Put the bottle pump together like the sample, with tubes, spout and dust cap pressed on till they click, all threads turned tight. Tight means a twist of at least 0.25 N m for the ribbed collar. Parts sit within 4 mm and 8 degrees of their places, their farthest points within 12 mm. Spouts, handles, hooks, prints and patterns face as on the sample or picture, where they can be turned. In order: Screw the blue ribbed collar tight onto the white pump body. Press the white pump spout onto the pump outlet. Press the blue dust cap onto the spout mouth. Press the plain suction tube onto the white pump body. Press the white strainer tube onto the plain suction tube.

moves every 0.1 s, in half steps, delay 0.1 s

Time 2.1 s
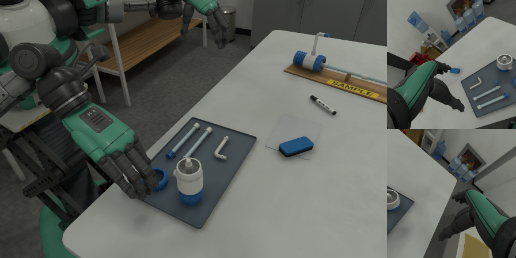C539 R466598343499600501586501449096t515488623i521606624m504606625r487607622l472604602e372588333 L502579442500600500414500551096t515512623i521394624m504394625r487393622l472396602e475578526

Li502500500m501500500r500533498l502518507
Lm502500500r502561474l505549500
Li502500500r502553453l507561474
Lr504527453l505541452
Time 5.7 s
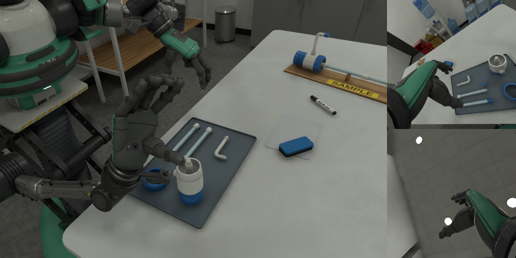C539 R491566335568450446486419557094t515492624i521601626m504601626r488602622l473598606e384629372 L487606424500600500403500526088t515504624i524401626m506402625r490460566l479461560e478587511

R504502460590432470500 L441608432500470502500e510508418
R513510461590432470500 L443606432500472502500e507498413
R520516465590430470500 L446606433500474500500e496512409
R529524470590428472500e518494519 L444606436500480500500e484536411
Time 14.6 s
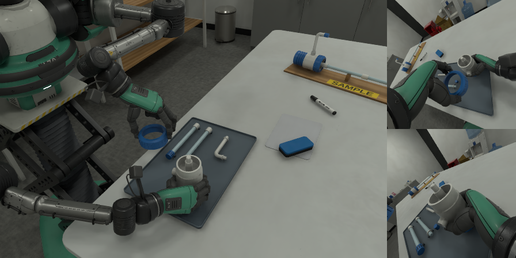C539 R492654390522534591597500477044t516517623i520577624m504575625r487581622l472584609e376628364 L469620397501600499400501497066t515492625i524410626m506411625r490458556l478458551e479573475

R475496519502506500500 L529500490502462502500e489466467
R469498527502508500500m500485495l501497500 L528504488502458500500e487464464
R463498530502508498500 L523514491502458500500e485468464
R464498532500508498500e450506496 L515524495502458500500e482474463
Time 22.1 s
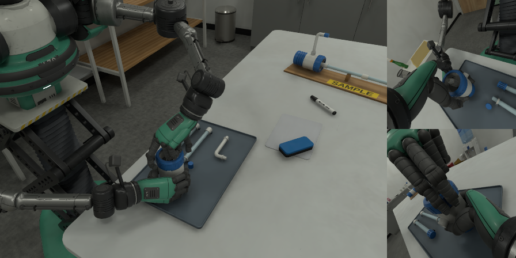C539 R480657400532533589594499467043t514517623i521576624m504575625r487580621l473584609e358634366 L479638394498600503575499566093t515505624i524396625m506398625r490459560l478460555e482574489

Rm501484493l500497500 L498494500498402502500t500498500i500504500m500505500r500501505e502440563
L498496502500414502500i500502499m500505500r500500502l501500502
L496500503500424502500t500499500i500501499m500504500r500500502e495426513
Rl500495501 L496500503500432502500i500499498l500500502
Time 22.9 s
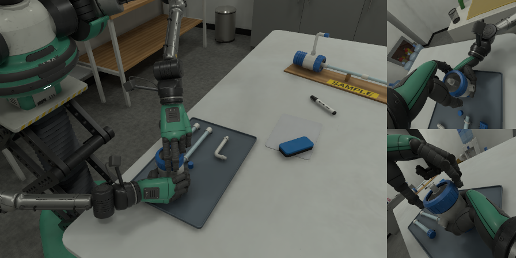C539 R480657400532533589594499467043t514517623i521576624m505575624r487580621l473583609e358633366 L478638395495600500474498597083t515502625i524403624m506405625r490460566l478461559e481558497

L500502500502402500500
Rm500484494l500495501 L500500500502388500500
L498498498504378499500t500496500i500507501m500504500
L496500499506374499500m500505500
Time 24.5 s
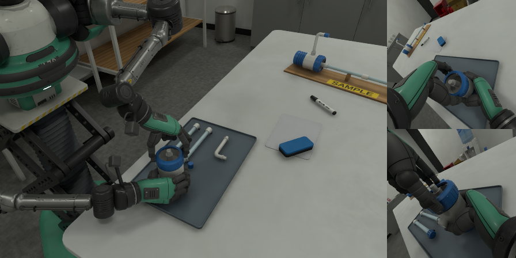C539 R480657400532533589594499467043t515517623i521576624m504575625r487580621l473583609e358633366 L477638394497600497402497482067t515494625i524411625m506413625r490460561l479460555e478569471

L500500502496626501500r500499497l500499498e517484607
L500500500496628501500
L500500500496620501500e503486585
L500500500494602501500r499499498l500499498
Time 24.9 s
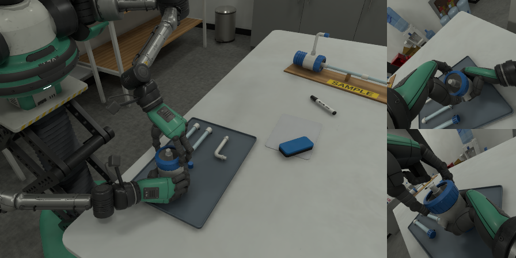C539 R480657400532532589594499467043t515517623i521576624m504575625r487580621l473583609e358633366 L478638395496600499423497564067t515493625i524410626m506413625r490459558l479459553e482566492

Ri499475495l500496501 L500500500496586503500
L500500498496580503500
L502500498496576501500r500498499
Rm500484493l500497500 L502500498496574501500e501516496
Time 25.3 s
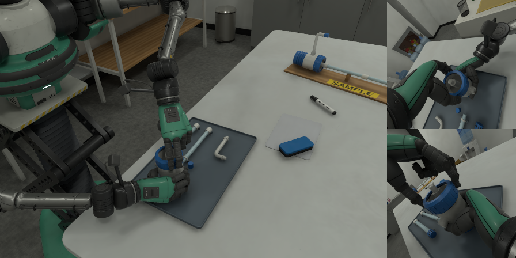C539 R480657401532533589594499467044t515517623i521576624m504575624r488580621l473583609e358633366 L478638395496600500478499598067t515493625i524410626m505413625r490458556l478458551e482564500

L502500498498574500500
L499500496498582500500
L499500496498592500500e499548455
L500500498498602500500
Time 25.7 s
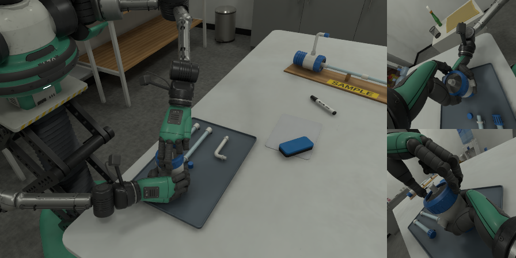C539 R480657401532533589594499467044t515517623i521576624m504575624r487580621l473583609e358633366 L479638394497600501530500595067t515493625i524411626m505413625r490457556l478458551e482570498

L499500496498614498500
L497502496496622499500e481522384
L497502496496628499500
L498500498498628498500
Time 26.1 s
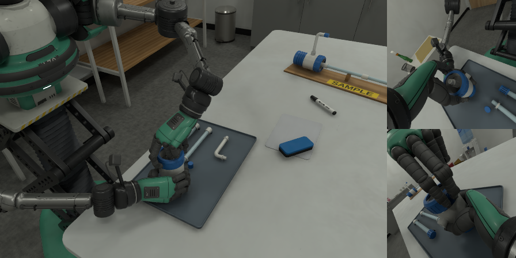C539 R480657401532533589594499467044t516517623i521576624m504575624r487580621l473583609e358633366 L478638393498600501592501539067t515493625i524411626m505413625r490457556l478458551e478578474

L496502499498626498500e441496371
L496500501500612498500
L498500502500582500500
L500500502502550500500
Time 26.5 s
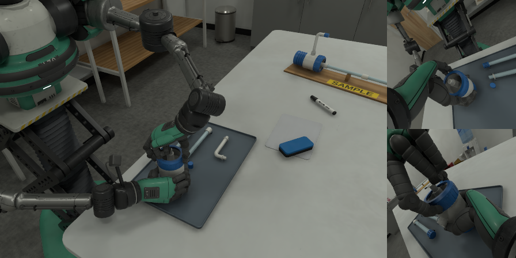C539 R480657400532533589594500467044t516517623i521576624m504574624r487579621l473583609e358633366 L477638393500600500591500459067t515494625i524411626m505413625r490457556l478458551e468577453

L501500504502524500500
hold
Rt501546484i500474494l500497500
hold
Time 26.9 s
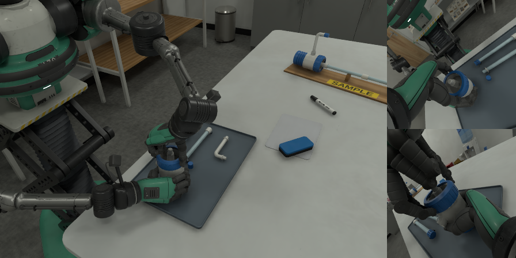C539 R480657400532533589594500467043t517517623i521576624m504574624r487579621l473582609e358633366 L477638393500600500584500446067t515494625i524411626m505413625r490457556l478458551e466577451

Lt501467495i499519499m501516497
Rt500546484l500496501 Lt500485499i499508500m500507499
L502500502t501500500i500499500m500500501
L502500502500482502500t501501500m500499500
Rl501497500 L502500500502458502500t501501500i500499500m500499500
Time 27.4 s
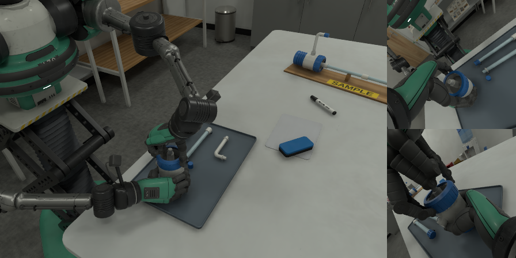C539 R480657400532533589594500467043t516517623i522576624m504574624r487579621l473582609e358633366 L477638393500600500584500446069t514495624i524410626m505412626r490457556l478458551e466577451

L504500501502424500500t501502500i500499500m500499499e541502561
L504500501502396500500t501503500i500496500m500498499
L505498505502378502500t500505500i500494500m501494500r500502504l500502504e562500626
L503498504501372504500t500504500m501494500l500501503
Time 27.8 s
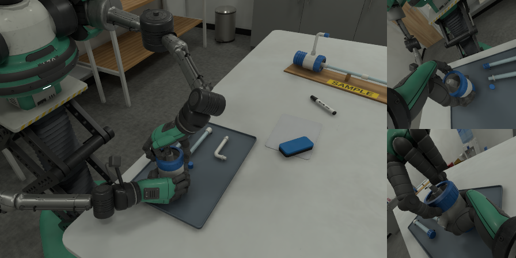C539 R480657400531532589594500467043t515517623i522575624m504574624r487580621l473583609e358633366 L478639393500600502600500500076t515498624i524406626m505408625r490457556l478458551e476578468

L503496504500372502500i500499500m501497500r500502507l501502506e538490637
L501496504500372502500i500502500r500500504
L499496504500382502500m500501500r500500504l500500503e515462603
L496498503500398502500l500500502e507448574
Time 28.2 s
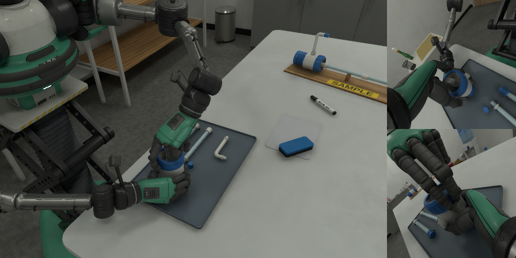C539 R480657400532533589594499467043t515517623i522575624m504575624r488580621l473583608e358633366 L479638394498600502564500577083t515502624i524404626m506404625r490459563l479461557e482574492

L498496500498410502500r500500502
L498496500500420502500e497432527
L496500503500428502500r500501501
L496498503500432502500r500501501e496454501
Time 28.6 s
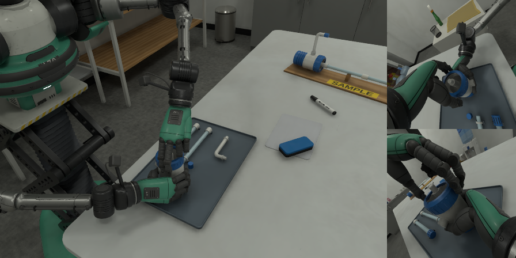C539 R480657400532533589594499467043t515517623i522575624m504575624r488580621l473583608e358633366 L478638394496600501515500599082t515502624i524405626m506404625r490459565l478461559e482565498

L495502503502432502500e500498508
L496502503504422501500e504548507
Rt503546485i499475495l499496501 L498500500504410499500e505562493
L500500500502398500500
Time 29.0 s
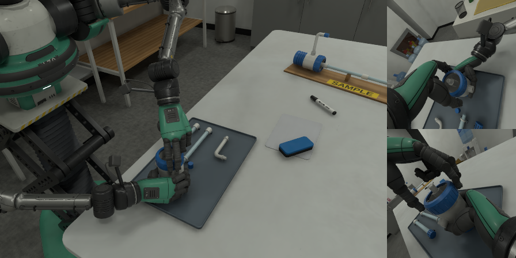C539 R480657400532533589594499467043t515517623i522575624m504575624r488580621l473583608e358633366 L477638395495600500459498591082t515502624i524405626m506404625r490460566l478461559e482566498

L500498498502386500500
L498498498504376499500t500495500i500504500m500505500e494514407
L496500499506372501500
L496500499506372501500t500495500i500504500m500505500e477520386
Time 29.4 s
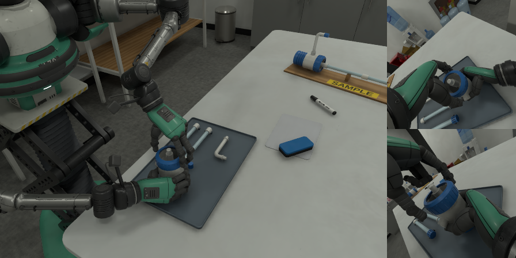C539 R480657400532533589594499467043t515517623i522576624m504575624r488580621l472583609e358633366 L477638395496600497406497535077t515499624i524407626m506407625r490460566l478461559e481571483

L496502499506374501500t500496500i500504500m500505500
L496500499506386499500t500496500i500499500m500505500e465528405
L496500499506408501500t501500500i499500500m500501500e469508427
L498500498504438501500t502488500i499506500m500505499r500500499
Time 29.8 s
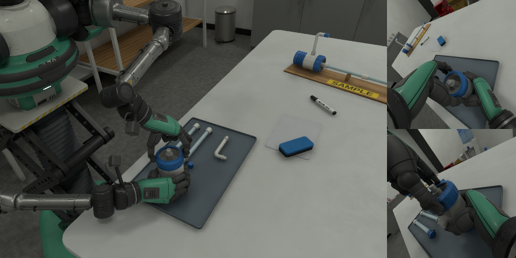C539 R480657400532533589594499467043t515517623i522576624m504575624r488580621l472583609e358633366 L477638394498600496411497455071t514496624i524409626m506411625r490460566l478461559e475575465

Lt503473498i499514500m500513498r500500497l501499498
L500500500500510500500t504462494i499519499m499518497e503490504
L500498502498548500500r500500497l501500497e516478529
L501498504498582500500t503462493i499521499m500520497r500500497l500500498
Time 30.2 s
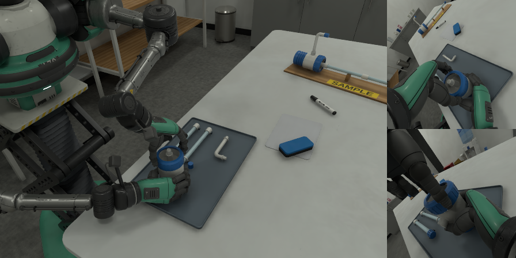C539 R480657400532532589594499467043t515517623i522576624m504575624r488580621l472583609e358633366 L477638394498600497419497442067t515493624i524410625m506412625r490460564l479460557e474575463

Rt504546484i499475494l500497500 L503500504498606500500r500500497l500500498
L503500504496620499500t502463493r500500497l500500498
L502500502496626499500
L502500502496628501500r500499497l500499498e518484609
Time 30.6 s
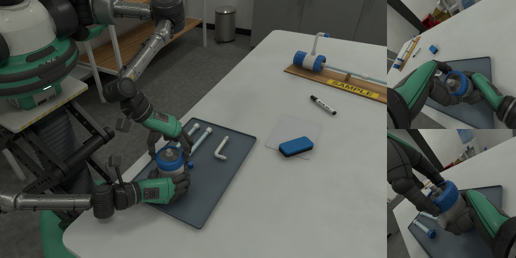C539 R480657400532532589594499467043t515517623i521575624m504574624r487580621l473583609e358633366 L477638395497600498401497516067t516493625i524411625m506412625r490460560l479460554e481570483

L502500500496626501500
L500500500496618501500e502486581
L500500500496602501500t501463493r500499499l500499498
L500500500496588503500
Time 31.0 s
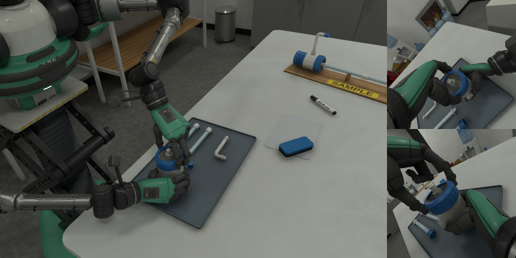C539 R480657400532532589594499467043t515516623i521575624m504574624r487580621l473583609e358633366 L478638395497600500447498585067t515493625i524410625m506412625r490459557l478459552e482567498

L500500498496580503500
L502498498496576503500r499499499
L502498498498574500500
L502498498498576500500e501548484
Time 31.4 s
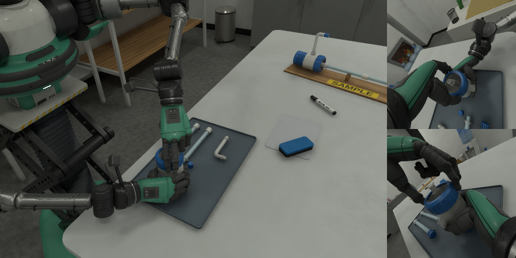C539 R480657400532532589594499467043t515516623i522575624m504574624r487580621l473583609e358633366 L478639395496600500493500600067t514493625i524411625m506412625r490458556l478458551e482567500

L502500498498584500500
L500500498498594500500
L500500498498606498500
L499500496498616498500
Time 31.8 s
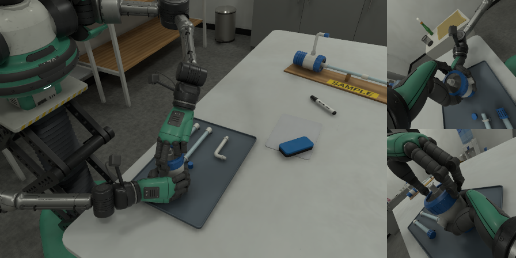C539 R480657400532533589594499467043t516517623i522575624m504574624r487580621l473583609e358633366 L478639394497600501548501588067t514493625i524411625m506412625r490458556l478458551e482577495

L497500496498624498500e477510376
Ri499476495l501496501 L497500496498628498500
L496500499498626498500
L496500499498624498500e442488373
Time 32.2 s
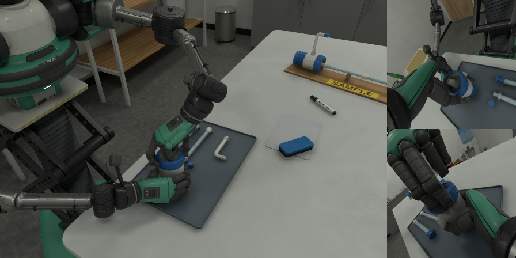C539 R480657400532533589594499467043t516517623i521575624m504574624r487579621l473583609e358633366 L478639393499600501597501523067t514493625i524411625m506412625r490458556l478458551e477580473

Rt502547484l500498500 L496500501500608498500
L498500500500578498500
L500500502502544500500
L503500504502520500500
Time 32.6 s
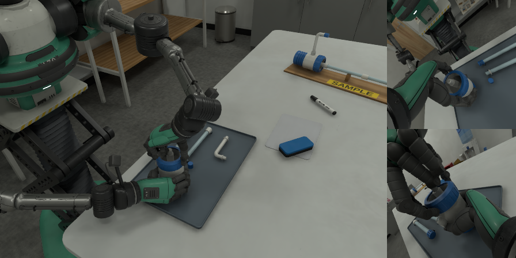C539 R480657400532533589594499466043t517516623i521576624m504574624r487579621l473582609e358633366 L477639393499600500587500450067t517494625i524411626m506413625r490458556l478458551e466578451

hold
Lt497462493i499520499m501517497r500499500
hold
L500500502
Rt500547484r501491498l501498500 L500500502500510500500
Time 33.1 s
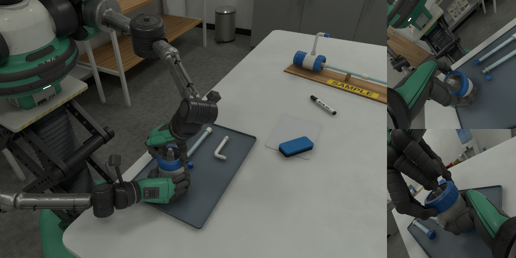C539 R480657400533533589594500466043t517516623i521576624m504574624r487579621l473582609e358633366 L477639393499600500584501446067t518494625i523411626m505413625r490457556l478458551e466578451

L500500502500522500500t496462493
L500500502500536500500
L500500502500544498500
L498500502500542498500t494462493
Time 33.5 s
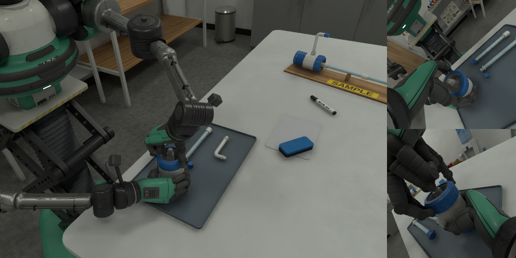C539 R480657400533533589594500466043t517517623i521576624m504574624r488579621l473582609e358633366 L477639393500600499572500431066t518494625i523411626m505413625r490457556l478458551e464578448

L500500502500534500500
L500500502500522500500
Lt489462492i501520499
hold
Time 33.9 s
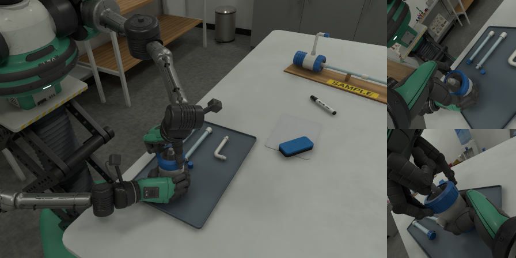C539 R480657400534533588594500465043t518516623i521576624m504574624r488579620l473582609e358633366 L477639393500600499562499422066t521493625i521411625m504414625r490457556l478458551e463577447

Rt498547484i500475495l500498500 Lt487462492i502521499
hold
L502500502502504500500t493479498i501511500m501509499
Rl500497500 L502500502502500500500t500498500i500501500m500501500
L502500502502496500500t501501500i499499500m500499500
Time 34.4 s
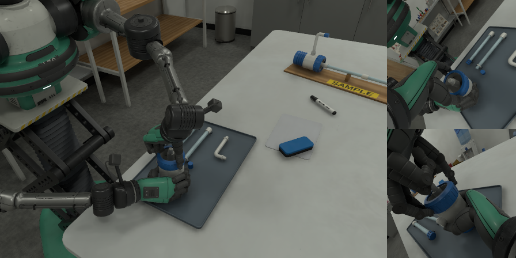C539 R480657400534533588594500465043t517517623i521576624m504574624r488579620l473582608e358633366 L477639393500600500563500422067t520494625i522410625m503413625r490457556l478458551e463577447

L502500502500492500500t500501500i500499500m501499500
L502498502500492500500t500502500i500499500m501499500
L500492500500494500500t500502500i500498500m501498500
L500478500500494500500t499509500i501492500m501493500r500502502l500501501e507482505
